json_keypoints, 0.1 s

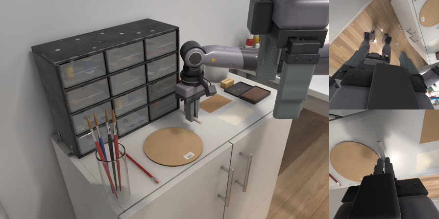R 439 -458 51, -1 -1 -100, -71 -71 2, 9. L 336 -60 362, 0 0 -100, 0 -100 0, 94. Camera 456 282 544, 8 -84 -54, -100 -7 -3
{"right": {"points": [440.2, -456.0, 170.7, 449.5, -447.4, 50.5, 428.6, -468.2, 51.0]}, "left": {"points": [336.2, -60.4, 482.5, 336.2, -117.4, 362.5, 336.1, -3.4, 362.5]}}

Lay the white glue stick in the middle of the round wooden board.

{"right": {"points": [465.6, -409.5, 171.8, 471.9, -404.4, 51.6, 457.8, -418.5, 51.9]}, "left": {"points": [336.2, -60.0, 482.5, 336.2, -117.1, 362.5, 336.1, -3.1, 362.5]}}
